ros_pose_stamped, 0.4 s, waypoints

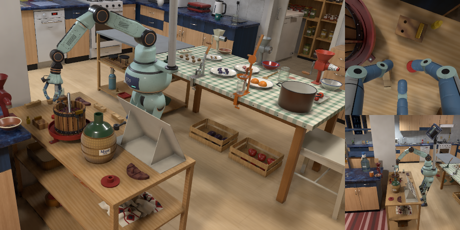R 648 -59 159, 22 9 -97, -19 -97 -13, 37, tips 0 -27 147, 23 13 147, -23 13 147. Base. Camera 1507 1708 1021, -66 -61 -44, -70 71 8
pose: {position: {x: 0.6485, y: -0.0588, z: 0.1592}, orientation: {x: -0.988, y: 0.102, z: -0.103, w: 0.054}}
gripper: {position: 0.0370}
thumb: {thumb_x: 0.0000, thumb_y: -0.0266, thumb_z: 0.1470}
index: {index_x: 0.0228, index_y: 0.0131, index_z: 0.1466}
middle: {middle_x: -0.0231, middle_y: 0.0132, middle_z: 0.1468}
base: {forward: 0.0000, left: 0.0000, turn_left: 0.000}

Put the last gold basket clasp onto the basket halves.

pose: {position: {x: 0.7414, y: -0.0822, z: 0.0876}, orientation: {x: -0.987, y: 0.008, z: -0.150, w: 0.050}}
gripper: {position: 0.0373}
index: {index_x: 0.0234, index_y: 0.0131, index_z: 0.1465}
middle: {middle_x: -0.0232, middle_y: 0.0132, middle_z: 0.1467}
base: {forward: -0.0001, left: 0.0000, turn_left: 0.000}
